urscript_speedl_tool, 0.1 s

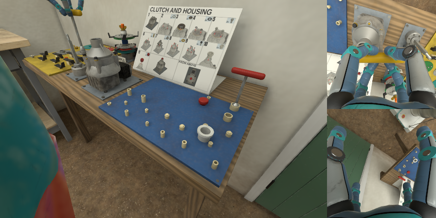R 394 -212 -61, 0 100 0, -68 0 73, 126, tips 0 -73 123, 72 0 123, 0 72 123, -72 0 123. L -284 29 525, -1 100 1, -93 -1 -36, 18, tips 0 15 122, 16 0 122, 0 -16 122, -16 0 122. Base. Head 47 37. Camera 1089, 0 61 79, 100 0 0

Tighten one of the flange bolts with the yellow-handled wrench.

speedl(in_tool([0.000, 0.000, 0.000, 0.00, 0.00, 0.00]), a=5) # right
rq_move(0) # right
set_thumb([0.000, 0.000, 0.000]) # right
set_index([0.000, 0.000, 0.000]) # right
set_middle([0.000, 0.000, 0.000]) # right
set_ring([0.000, 0.000, 0.000]) # right
speedl(in_tool([-0.003, 0.000, 0.022, 0.00, 0.00, 0.00]), a=5) # left
rq_move(247) # left
set_thumb([0.000, 0.000, 0.000]) # left
set_index([0.000, 0.000, 0.000]) # left
set_middle([0.000, 0.000, 0.000]) # left
set_ring([0.000, 0.000, 0.000]) # left
set_base([0.000, 0.000, 0.00])
set_head([0.00, 0.00])
